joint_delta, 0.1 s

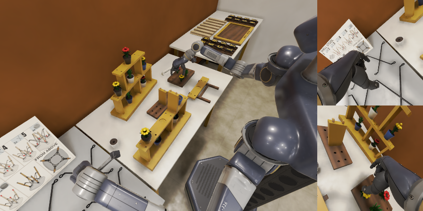R joints 50 60 -56 65 66 -71 -31, 611 -332 133, 0 0 -100, 87 50 0, 44, tips 15 6 124, 15 87 126, 6 43 75, -10 40 66, -21 39 60. L joints 76 76 -74 70 81 -64 -16, 542 499 191, 0 -1 -100, -100 9 0, 52, tips 15 -1 125, 15 -92 126, 6 -43 74, -10 -40 66, -21 -39 59. Torso joints 520. Base. Camera 202 530 846, 37 -55 -74, -84 -54 -2

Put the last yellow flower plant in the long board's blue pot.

R522498516457517497430501t500500500i500500500m500500499r500500500l499500499 L500500500500500500500501t500500500i500500500m500500500r500500499l500500500 B500500500
